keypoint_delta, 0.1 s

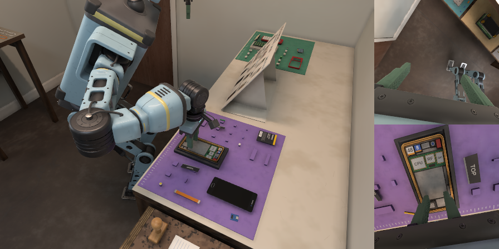R 20 649 616, 0 100 0, -46 0 -89, 30. L 6 480 1451, 0 100 0, 1 0 -100, 110. Base. Camera 689, 0 68 74, 100 0 0

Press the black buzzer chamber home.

R501506500499500499500500499 L500500500 B500500500
